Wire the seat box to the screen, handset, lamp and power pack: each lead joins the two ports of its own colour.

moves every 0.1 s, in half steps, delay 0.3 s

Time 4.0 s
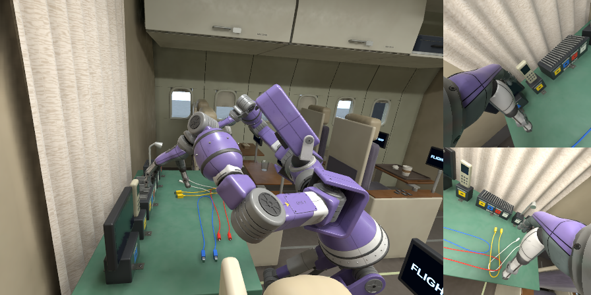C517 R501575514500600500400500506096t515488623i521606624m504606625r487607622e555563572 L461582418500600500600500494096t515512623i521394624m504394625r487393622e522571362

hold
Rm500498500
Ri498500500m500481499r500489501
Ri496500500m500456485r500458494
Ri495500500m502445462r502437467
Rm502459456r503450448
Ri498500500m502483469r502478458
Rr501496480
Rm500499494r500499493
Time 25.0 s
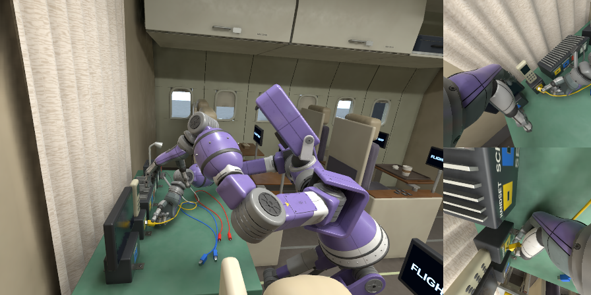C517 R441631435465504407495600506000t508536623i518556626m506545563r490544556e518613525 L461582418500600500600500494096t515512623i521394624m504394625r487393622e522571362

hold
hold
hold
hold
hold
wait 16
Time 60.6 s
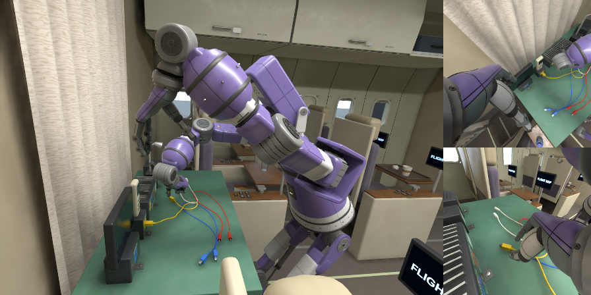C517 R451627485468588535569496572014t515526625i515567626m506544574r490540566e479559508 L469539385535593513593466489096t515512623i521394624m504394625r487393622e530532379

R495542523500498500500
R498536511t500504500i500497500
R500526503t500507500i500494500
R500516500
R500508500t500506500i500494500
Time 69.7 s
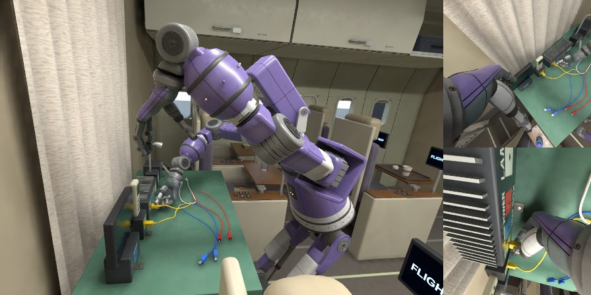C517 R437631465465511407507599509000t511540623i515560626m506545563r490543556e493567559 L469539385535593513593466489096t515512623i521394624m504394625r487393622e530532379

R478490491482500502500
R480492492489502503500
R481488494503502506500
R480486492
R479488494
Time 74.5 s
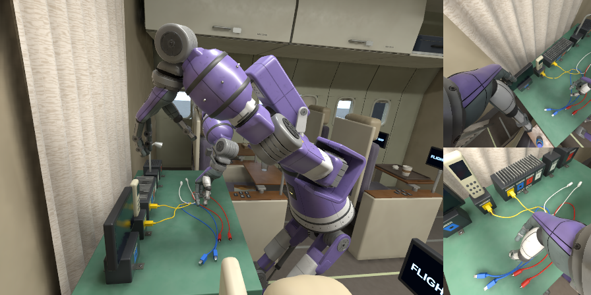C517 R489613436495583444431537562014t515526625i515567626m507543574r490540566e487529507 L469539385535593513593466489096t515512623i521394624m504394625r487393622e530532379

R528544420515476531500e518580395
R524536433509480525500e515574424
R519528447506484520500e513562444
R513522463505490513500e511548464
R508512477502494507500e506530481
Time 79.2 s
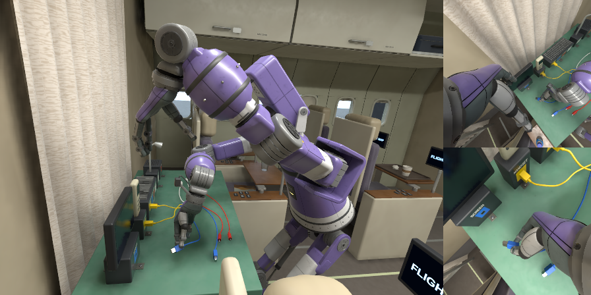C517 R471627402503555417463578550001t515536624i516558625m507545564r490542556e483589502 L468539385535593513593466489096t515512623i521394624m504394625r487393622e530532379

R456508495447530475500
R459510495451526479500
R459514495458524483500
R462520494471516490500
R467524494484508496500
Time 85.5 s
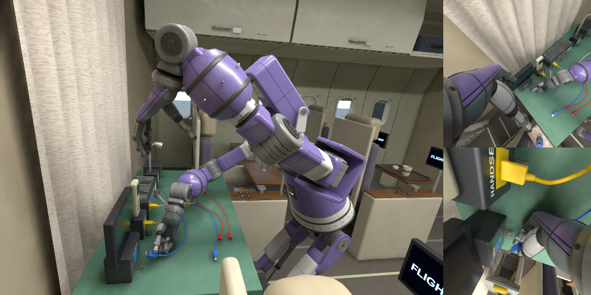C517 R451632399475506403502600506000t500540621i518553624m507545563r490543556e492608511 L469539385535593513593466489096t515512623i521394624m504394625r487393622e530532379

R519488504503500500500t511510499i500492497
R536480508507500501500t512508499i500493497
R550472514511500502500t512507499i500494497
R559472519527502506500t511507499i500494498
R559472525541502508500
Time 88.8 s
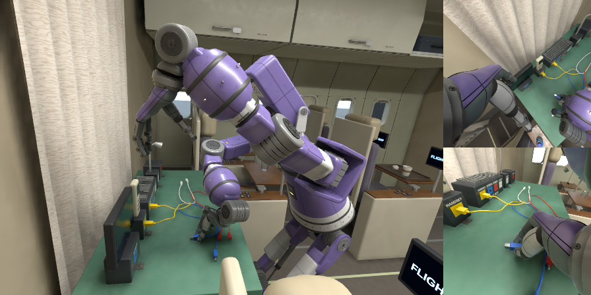C517 R485638429453588494487499599001t508535624i516558626m507545564r490542557e492573471 L469539385535593513593466489096t515512623i521394624m504394625r487393622e530532379

R500498500t501497500i500503500
R500492500t503493500i499508499m500500502r500499503
R501482499t505493500m500497504r500499505
R506468497t505495500m499499507r500498506e500466494
R511456494t504498500m499500506r500499505e502452491
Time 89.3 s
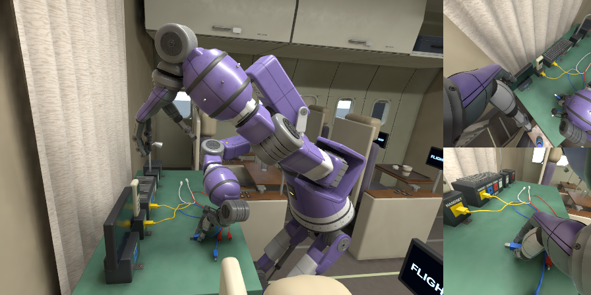C517 R485638429454588494487499599006t508532624i516561626m507545564r490542557e492573471 L469539385535593513593466489096t515512623i521394624m504394625r487393622e530532379

R521458489m500500503r500500504e508456486
R528468488t502500500m500500502r500500502e513472480
R525482488m500500502r500500501e512482484
R517488491m500500502e508488491
Rm500500502e503496497
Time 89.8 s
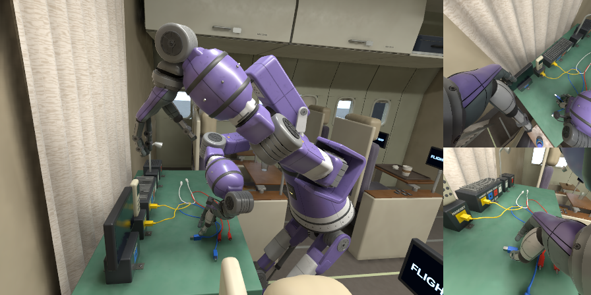C517 R488629427454588494487500599014t514526624i516568625m506543571r490540565e493565469 L469539385535593513593466489096t515512623i521394624m504394625r487393622e530532379

Rm500501502
hold
hold
hold
B499500501
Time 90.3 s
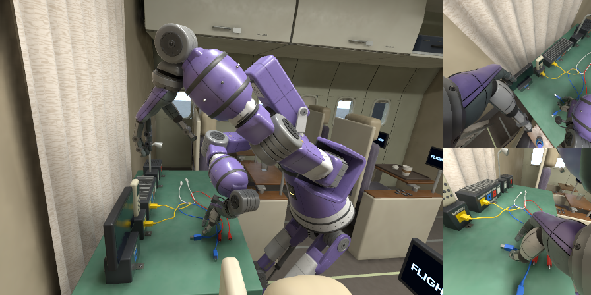C517 R491627426454588494487499599015t515526624i516568625m506544574r490540566e495563467 L469539385535593513593466489096t515512623i521394624m504394625r487393622e530532379

B492502511
B479505528
B466507545
B461508552
B464507548
B475505534
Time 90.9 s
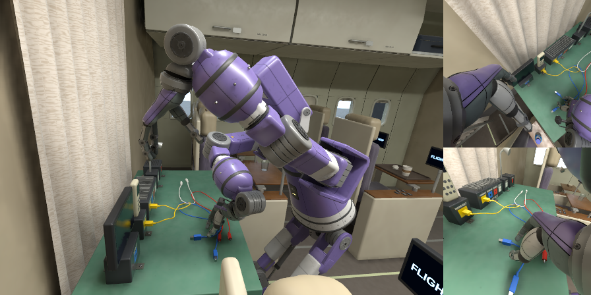C517 R497627421455589492482499598015t515526624i516568625m506544574r490540566e498563464 L477539379535592515594465493096t515512623i521394624m504394625r487393622e537532378

hold
hold
hold
hold
R506498500
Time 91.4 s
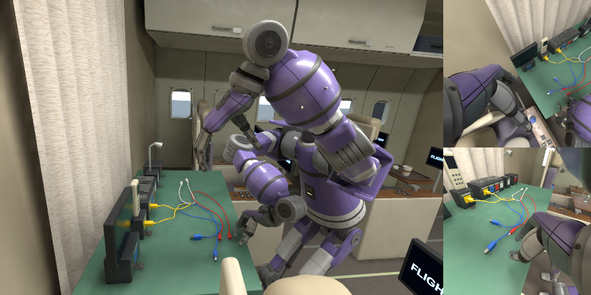C517 R519627413455588487470499595015t515526624i516568625m506544574r490540566e516563454 L505538369532593519594467505096t515512623i521394624m504394625r487393622e566532373

hold
hold
hold
hold
hold
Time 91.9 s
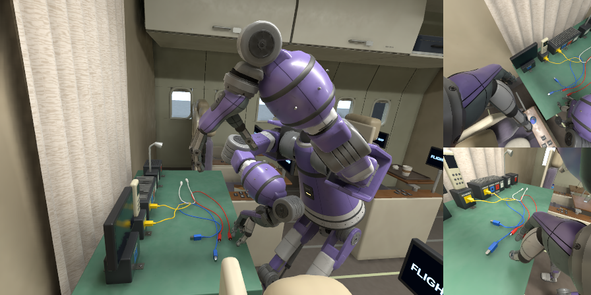C517 R518627413455588487470499596015t515526624i516568625m506544574r490540566e515563454 L503539369533593519594466504096t515512623i521394624m504394625r487393622e565532374

R490500505
R478500512
R456500524501502501500
R436500536e459498544
R427502544503504500500e455502551
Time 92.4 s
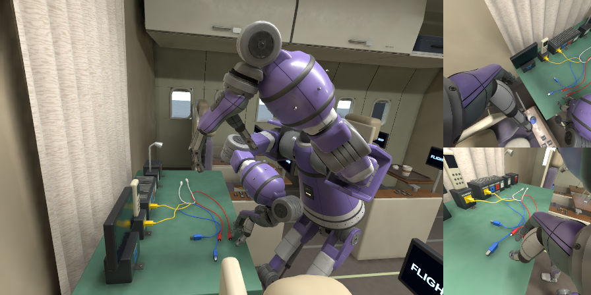C517 R517627413455588487470499595015t515526624i516568625m506544574r490540566e515563454 L503539369533593519594466504096t515512623i521394624m504394625r487393622e565532374

R424502544
R435502538501502501500e472482539
R447500530501502501500e483470528
R465500520e493472513
R478500512e497482506
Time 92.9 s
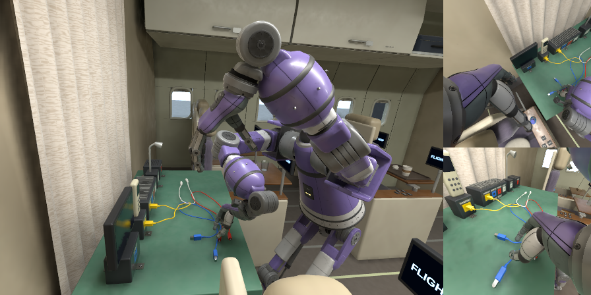C517 R498627424455588489473498596015t515526624i516568625m506544574r490540566e504561467 L503539369533593519594466504096t515512623i521394624m504394625r487393622e565532374

R489498506e499488504
hold
hold
hold
hold
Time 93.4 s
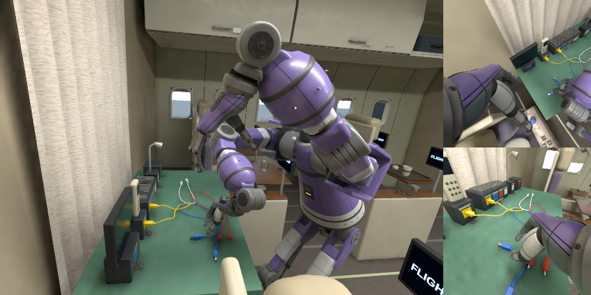C517 R493627427454588490473497596015t515526624i516568625m506544574r490540566e503556469 L503539369533593519594466504096t515512623i521394624m504394625r487393622e565532374

R490506502501502501500
R478512507501504501500
R469526510500506500500
R466538510500506500500
R478542507
R490536502t500502500i499498500
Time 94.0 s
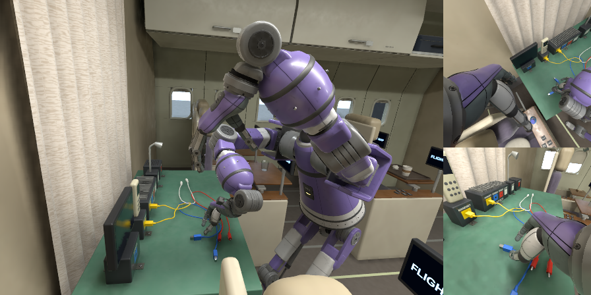C517 R490629428454588491475496597015t515526624i516568625m506544574r490540566e503557470 L503539369533593519594466504096t515512623i521394624m504394625r487393622e565532374

R499526501t500504500i500496500
R500516500i500496500
R500508500t500503500i500495500
Rt500503500i500496500
Ri500495500
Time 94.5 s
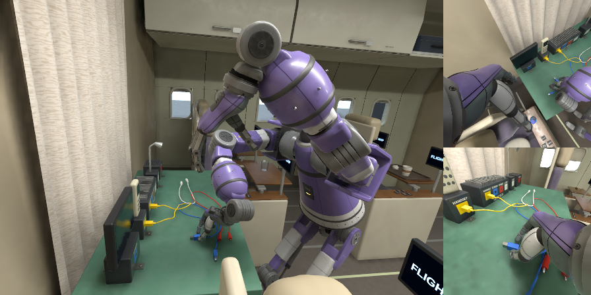C517 R486638429453588493477496597011t515529624i515565625m506544574r490540566e502563470 L503539369533593519594466504096t515512623i521394624m504394625r487393622e565532374

Rt500503500i501495500
Rt500503500i501495500
Rt500503500i501495500
Rt500503499i500496498
Rt501510497i502489496m500500497r500500498
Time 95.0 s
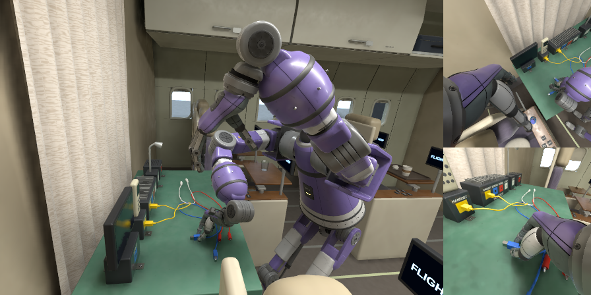C517 R486638429453588492477496597004t515532624i516559626m506544574r490540566e502563470 L503539369533593519594466504096t515512623i521394624m504394625r487393622e565532374

Rt502518493i503483492r500500497
Rt502519493i503483493m500500497
Rt502519493i503482492m500500497r500500497
Rm500500497r500500497
Rm500500497
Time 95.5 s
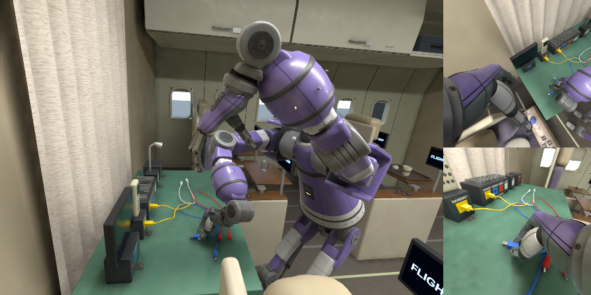C517 R486638429453588492477496597001t515534624i516556625m506544572r490540563e502563470 L503539369533593519594466504096t515512623i521394624m504394625r487393622e565532374

R501490499m500500497r500500497
R500478497
R490466490493500499500m500500497r500501497
R478458482484500496500
R465464473464500492500m500500497
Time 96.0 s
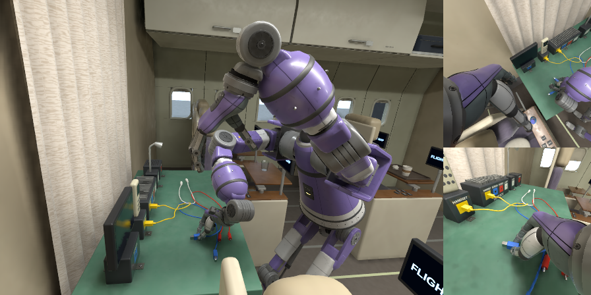C517 R486637429453588492477496597001t515534624i517556625m506544567r490540559e502563470 L503539369533593519594466504096t515512623i521394624m504394625r487393622e565532374

R458476466449498488500r500501499
R456486468440498485500
R459490468437498486500
R462496470436498484500
R462498470436498484500t503518494m500501499r500501499
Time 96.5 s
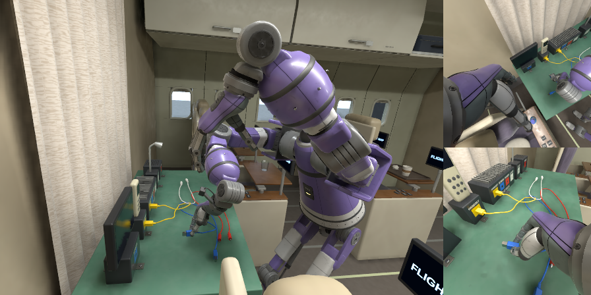C517 R478629421461584463478531592001t515534624i517556625m507544564r490542556e496557482 L503539369533593519594466504096t515512623i521394624m504394625r487393622e565532374

R463500472436498484500
R463502472434496483500e488538578
R462504470434496483500
R460504466434498483500
R460506466439498484500
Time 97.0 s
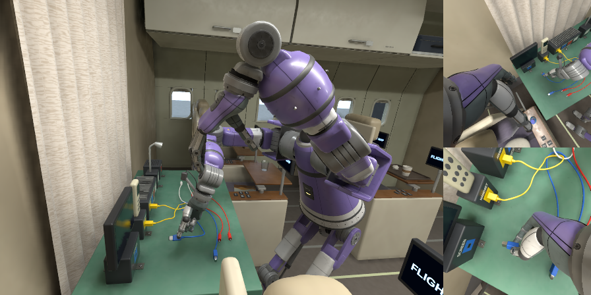C517 R469627411472555422484578561002t515534624i517556625m507545563r490543555e490564503 L503539369533593519594466504096t515512623i521394624m504394625r487393622e565532374

R459510468441498484500
R459514470448498485500
R461518475459498489500t504519493i502482493
R464522480473498494500
R467526489487500496500
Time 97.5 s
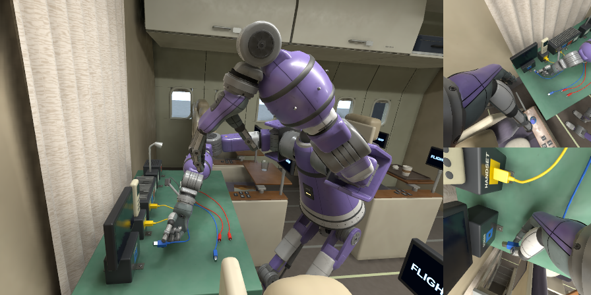C517 R459626403478515404496599516002t515534624i517556625m507545563r490543555e491576513 L503539369533593519594466504096t515512623i521394624m504394625r487393622e565532374

R479522494
R487516496
R493508499
hold
hold
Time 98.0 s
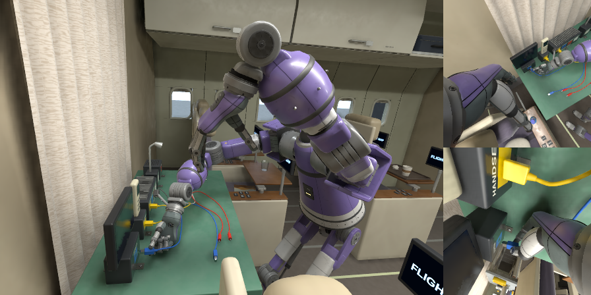C517 R451631399479500402500600500001t516534624i517557625m507545563r490543555e493586510 L503539369533593519594466504096t515512623i521394624m504394625r487393622e565532374

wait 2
R499500499504498498500
R497500497508494497500
R496498496511494497500
R496500496510496495500
R494500497506498497500
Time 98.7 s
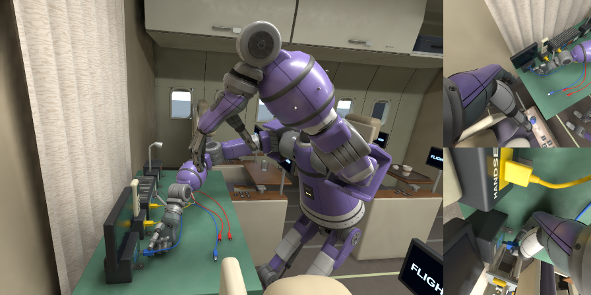C517 R451632399479501402501600501001t516534624i517557625m507545563r490543555e493586509 L503539369533593519594466504096t515512623i521394624m504394625r487393622e565532374

R494500500
R494500500
R494500500
R494500500504500501500
R494498503506500503500
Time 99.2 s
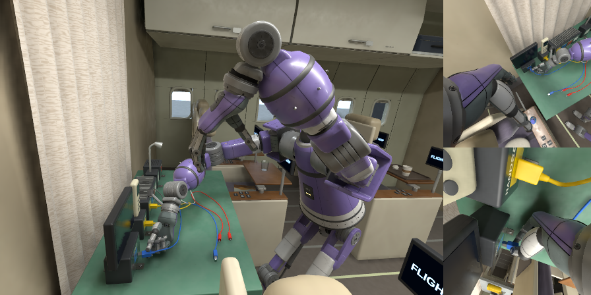C517 R450632398483508402503600507001t516534624i517557625m507545563r490543555e493585506 L503539369533593519594466504096t515512623i521394624m504394625r487393622e565532374

R497498503497500500500
R499504504490502496500
R499504501494508497500
R501498496501514501500e493472496
R502496491510518504500
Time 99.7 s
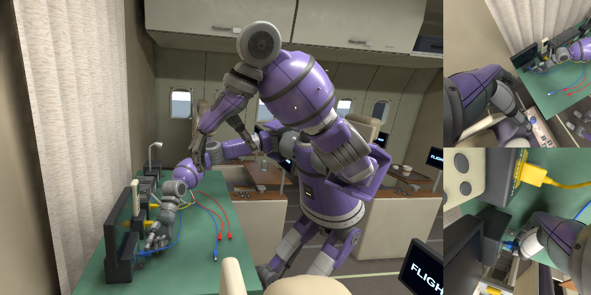C517 R449632399483508402503600507001t516534624i517557626m507545563r490543555e493586506 L503539369533593519594466504096t515512623i521394624m504394625r487393622e565532374

R501496490511520502500
R500498492499516499500
R497500494487512496500
R494500497491506498500t501519493i503480491
R493498499500504500500
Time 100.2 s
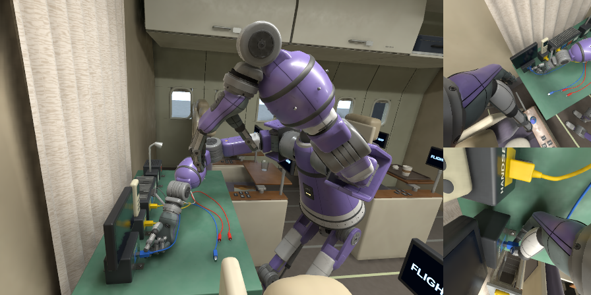C517 R449632398471511405503599510001t516535624i517557626m507545563r490543555e492579504 L503539369533593519594466504096t515512623i521394624m504394625r487393622e565532374

R493496499504502501500
R494496497
hold
hold
hold
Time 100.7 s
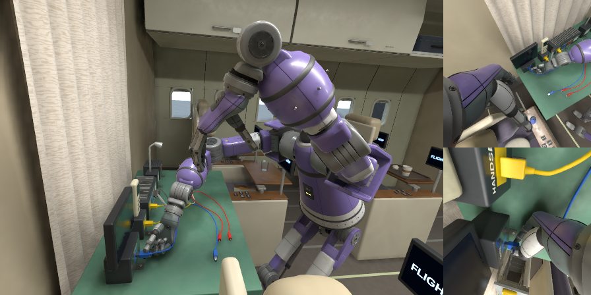C517 R448631397466508406505600507001t514535623i516557625m507545563r490543555e492579504 L503539369533593519594466504096t515512623i521394624m504394625r487393622e565532374

R491496498504500501500t504527489i506471486r500500501
R489494498509500502500t504530486i506468483
R489496498499500501500t505530486
R486498498486500498500t505530486i507467482
R483496498493502499500
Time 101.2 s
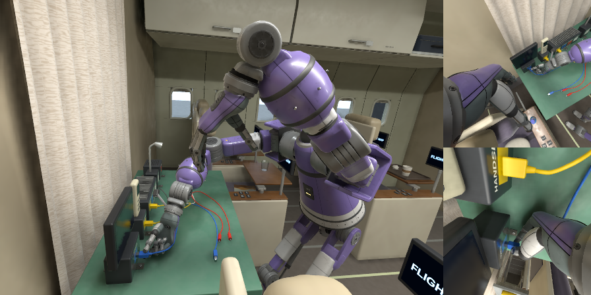C517 R448631397466510406504599509000t514536623i516557626m507545563r490543556e492579503 L503539369533593519594466504096t515512623i521394624m504394625r487393622e565532374

R486492498509502502500
R486490495506500503500
R483492495494500500500
R481492496494500500500
R479490497501502501500
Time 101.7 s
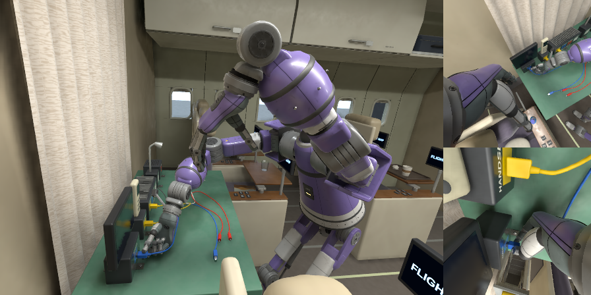C517 R447631397466511407504599510000t513537623i516558626m507545563r490543556e492579502 L503539369533593519594466504096t515512623i521394624m504394625r487393622e565532374

hold
R477490495497502503500
R476490494
R476490494
hold
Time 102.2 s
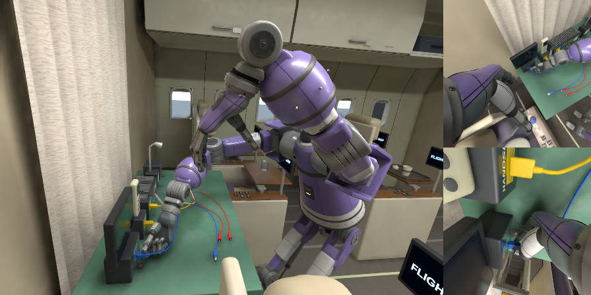C517 R446631396467511406505599510000t512537623i516558626m507545563r490543556e492579502 L503539369532593519594466504096t515512623i521394624m504394625r487393622e565532374

hold
hold
R479490494
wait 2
R477488495503502503500
R476486497504502504500
R474488498493502502500
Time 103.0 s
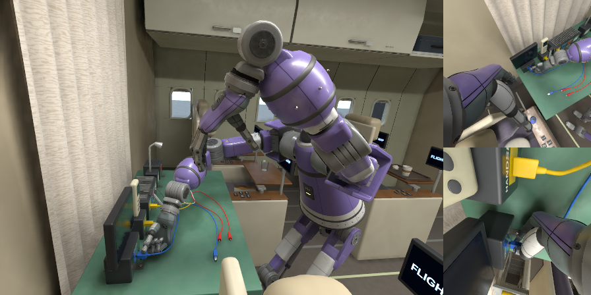C517 R446631396467510406505599509000t510539622i516559626m507545563r490543556e492580501 L503538369532593519594466504096t515512623i521394624m504394625r487393622e565532374

R474492498480502501500
R474490498487502502500
R479488499503502503500
R477486498
R477488498499504504500
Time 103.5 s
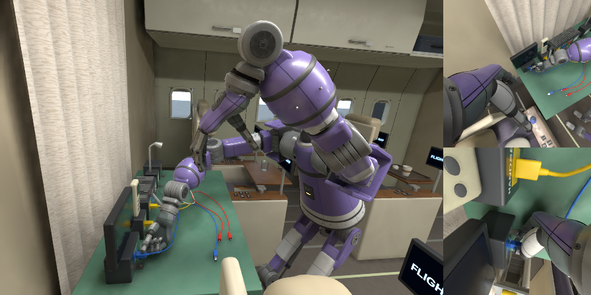C517 R445631396467506406506600505000t510539622i515560626m507545563r490543556e492581502 L503539369533593519594466504096t515512623i521394624m504394625r487393622e565532374

hold
R477490498
R477490498497502503500
hold
hold
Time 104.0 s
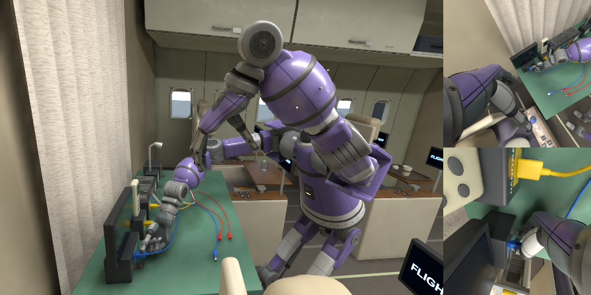C517 R444630396467509406506600508000t510540622i515560626m507545563r490543556e492580502 L503539369533593519594466504096t515512623i521394624m504394625r487393622e565532374

R484492499
R491494498
R499496499
R503498500
R501498499
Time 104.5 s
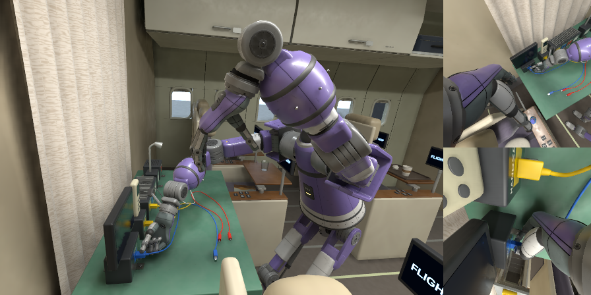C517 R445631396467509406506600507000t510539622i515560626m507545563r490543556e492580502 L503539369532593519594466504096t515512623i521394624m504394625r487393622e565532374

Rt505521491i505472488
R499498499t501508497i501490497
Rt499500500i500501500
R497498497t500499500
R499498499t500498500i500501500
